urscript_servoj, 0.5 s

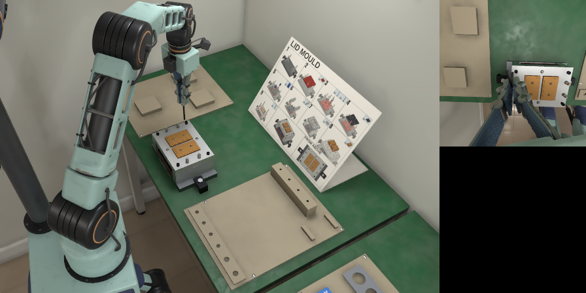R joints -43 32 14 87 -8 62 -148, 357 430 182, 0 0 -100, 45 -89 0, 4. Torso joints 336. Base. Camera 115 -566 1059, 23 64 -73, 94 -33 1
servoj([-0.7512, 0.5516, 0.2382, 1.5179, -0.1370, 1.0860, -2.5905])
rq_move(248)
set_torso([0.336])
set_base([0.000, 0.000, 0.0000])

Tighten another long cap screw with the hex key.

servoj([-0.7386, 0.5462, 0.2388, 1.5327, -0.1398, 1.0848, -2.6079])
rq_move(255)
